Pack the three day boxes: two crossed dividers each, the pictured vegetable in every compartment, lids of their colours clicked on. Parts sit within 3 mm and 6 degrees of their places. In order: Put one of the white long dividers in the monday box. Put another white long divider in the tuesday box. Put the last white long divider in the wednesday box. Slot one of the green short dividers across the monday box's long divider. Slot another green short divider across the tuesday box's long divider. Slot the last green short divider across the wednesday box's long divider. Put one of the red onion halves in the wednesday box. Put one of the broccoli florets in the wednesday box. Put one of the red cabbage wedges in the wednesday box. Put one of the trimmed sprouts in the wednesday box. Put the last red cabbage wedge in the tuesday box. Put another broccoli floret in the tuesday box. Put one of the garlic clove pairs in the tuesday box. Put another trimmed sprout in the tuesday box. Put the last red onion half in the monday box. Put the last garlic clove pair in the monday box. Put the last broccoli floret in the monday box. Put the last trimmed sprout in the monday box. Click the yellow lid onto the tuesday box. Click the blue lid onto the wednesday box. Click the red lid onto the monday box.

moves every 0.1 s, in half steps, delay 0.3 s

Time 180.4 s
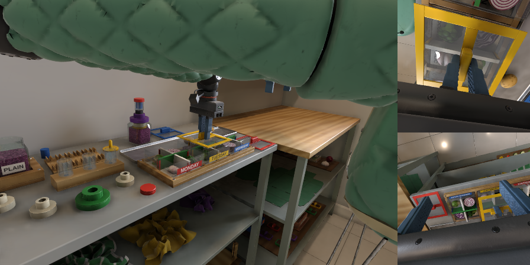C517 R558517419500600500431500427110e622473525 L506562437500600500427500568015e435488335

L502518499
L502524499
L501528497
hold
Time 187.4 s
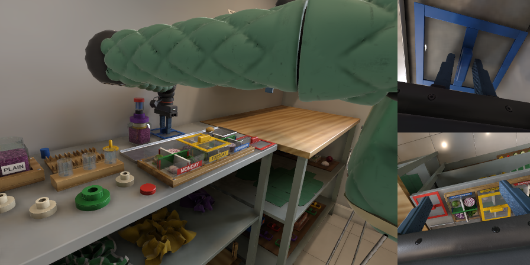C517 R558517420500600500431500427110e622473525 L464580503500600500427500568027e453500378

L499468498e507490512
L503438497e505476511
L515412489e499464498
L533406477e494462492
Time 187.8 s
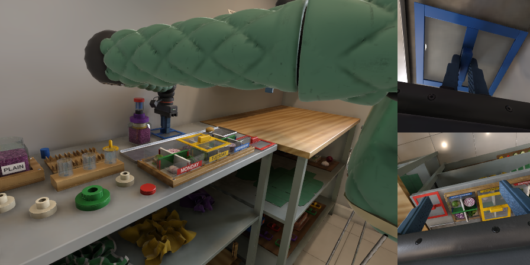C517 R558517420500600500431500427110e622473525 L464579502500600500427500568015e453499378

L557430460e490474482
L583462446e489488479
L594484441e490496482
L596494440e493502488
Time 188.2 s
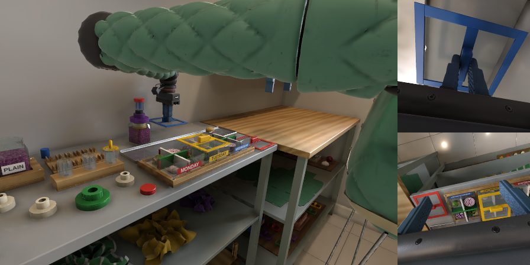C517 R558517420500600500431500427110e622472525 L466566501500600500427500568015e451490375

L597498438e494504487
L599498437e497502493
L599500437e499506498
L597492438e501500502
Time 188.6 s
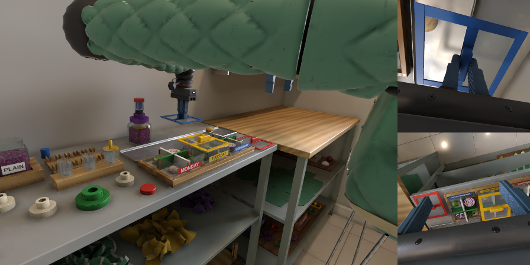C517 R558517420500600500431500427110e622472525 L486559489499600500427500568015e448486369

L597498438
L595502438
L587502444
L573506453e506510513
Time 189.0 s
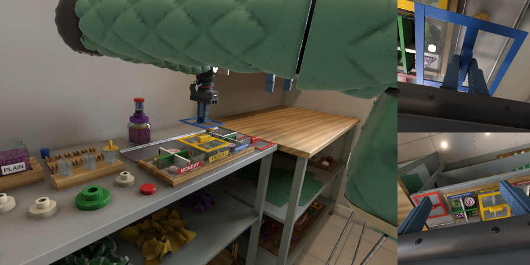C517 R558517420500600500431500427110e622473525 L507558476500600500427500568015e447484366

L551512467e505508511
L527514482
L511510491
hold
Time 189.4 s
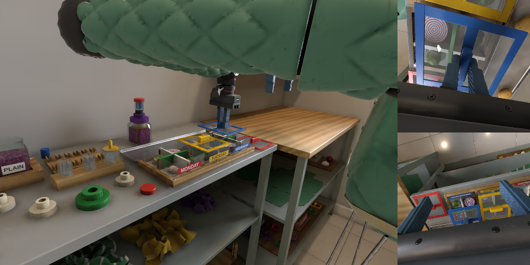C517 R558517420500600500431500427110e622473525 L524559465500600500427500568015e447485368

hold
hold
L501508497
L501518497
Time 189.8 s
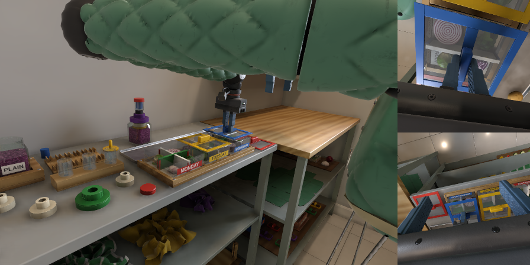C517 R558517420500600500431500427110e622473525 L530562462500600500427500568015e448486369

L501518497
L501514497
L501512497
L501518497
